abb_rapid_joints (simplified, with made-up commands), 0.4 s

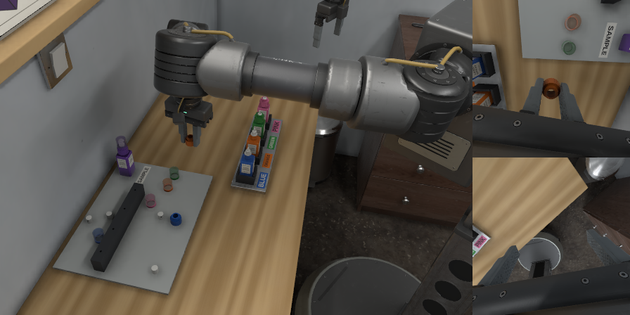R joints 107 33 -112 99 -76 12 154, 541 -265 203, 0 0 -100, 0 -100 0, 110. L joints 95 36 -112 87 -71 4 71, 566 312 108, 1 0 -100, 94 33 1, 26. Torso joints 766. Base. Camera -69 847 815, 48 -55 -68, -73 -68 3
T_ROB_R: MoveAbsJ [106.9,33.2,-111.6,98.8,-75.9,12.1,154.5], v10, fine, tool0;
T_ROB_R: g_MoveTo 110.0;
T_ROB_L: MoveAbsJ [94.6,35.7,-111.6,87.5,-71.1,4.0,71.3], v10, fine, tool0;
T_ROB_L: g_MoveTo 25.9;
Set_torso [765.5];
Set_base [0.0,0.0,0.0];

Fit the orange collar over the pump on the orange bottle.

T_ROB_R: MoveAbsJ [107.0,33.2,-111.5,98.8,-76.0,12.2,154.4], v10, fine, tool0;
T_ROB_L: MoveAbsJ [101.1,30.2,-113.4,107.1,-70.2,3.9,123.7], v300, fine, tool0;
T_ROB_L: g_MoveTo 15.4;
